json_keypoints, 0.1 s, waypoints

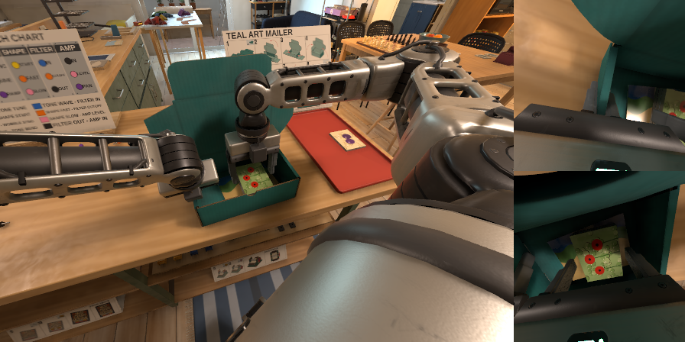R 355 -270 46, 0 0 -100, -37 -93 0, 89. L 430 -141 25, 45 -17 -88, -36 -93 -1, 9. Base. Head -42 46. Camera 100 -54 399, 52 -46 -72, -67 -74 0
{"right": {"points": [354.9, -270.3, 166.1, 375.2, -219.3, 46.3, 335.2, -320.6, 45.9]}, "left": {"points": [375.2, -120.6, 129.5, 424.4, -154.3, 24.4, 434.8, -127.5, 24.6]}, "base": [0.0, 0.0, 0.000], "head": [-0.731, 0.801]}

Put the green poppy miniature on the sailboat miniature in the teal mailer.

{"right": {"points": [350.4, -280.1, 210.8, 370.5, -229.3, 90.8, 330.6, -330.7, 90.7]}, "left": {"points": [375.4, -120.1, 129.1, 426.1, -150.0, 24.1, 433.4, -131.4, 24.2]}, "head": [-0.727, 0.801]}
